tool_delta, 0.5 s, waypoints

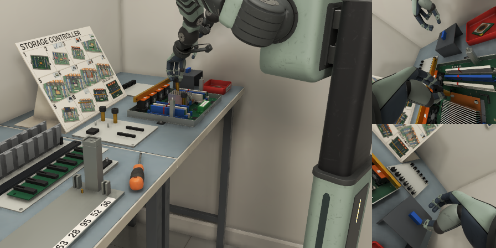R 19 348 1710, -1 100 0, -93 -1 35, 28, tips 12 19 104, 20 60 105, 5 59 105, -8 34 56. L -21 390 1491, 0 100 -1, 48 -1 -87, 14, tips 13 -26 104, 18 -52 105, 4 -53 105, -10 -47 102. Base. Camera 481, 1 36 93, 100 -2 0

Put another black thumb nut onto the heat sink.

R501500500500500500501t500500500i500501500m500500500r500500500 L499500510501500500486t502484495i499509497m500507498r500500500 B500500500
